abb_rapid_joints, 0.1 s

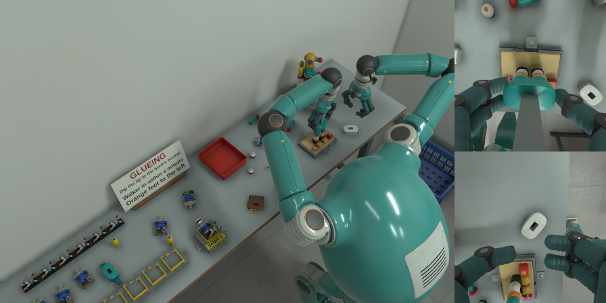R joints 103 114 -60 133 -69 89 47, 358 -345 120, -1 -1 -100, -100 1 1, 29, tips 0 -24 130, 12 23 131, -12 22 130. L joints 142 12 -80 74 -71 88 2, 400 -195 130, 2 0 -100, 1 -100 0, 53, tips 0 36 145, 12 -34 147, -12 -35 147. Torso joints 337. Base. Camera -266 797 1475, 47 -38 -80, -65 -76 -3
T_ROB_R: MoveAbsJ [103.5,114.2,-60.0,133.2,-68.5,88.9,47.3], vmax, fine, tool0;
T_ROB_R: g_MoveTo 29.1;
T_ROB_R: Set_thumb [0.0,-23.6,129.7];
T_ROB_R: Set_index [11.5,23.0,131.0];
T_ROB_R: Set_middle [-11.5,22.3,130.5];
T_ROB_L: MoveAbsJ [141.9,12.3,-80.1,73.9,-71.5,88.3,2.0], vmax, fine, tool0;
T_ROB_L: g_MoveTo 52.8;
T_ROB_L: Set_thumb [0.0,35.5,145.4];
T_ROB_L: Set_index [11.5,-33.8,146.5];
T_ROB_L: Set_middle [-11.5,-35.0,146.6];
Set_torso [337.5];
Set_base [0.0,0.0,0.0];

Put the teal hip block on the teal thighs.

T_ROB_R: g_MoveTo 29.3;
T_ROB_R: Set_thumb [0.0,-24.2,129.8];
T_ROB_R: Set_index [11.5,23.4,131.0];
T_ROB_R: Set_middle [-11.5,21.9,130.4];
T_ROB_L: MoveAbsJ [141.6,12.3,-80.3,74.1,-71.7,88.0,2.2], vmax, fine, tool0;
T_ROB_L: g_MoveTo 37.1;
T_ROB_L: Set_thumb [0.0,4.5,135.5];
T_ROB_L: Set_index [11.5,-10.0,139.7];
T_ROB_L: Set_middle [-11.5,-10.2,140.6];
Set_base [0.0,0.1,0.0];
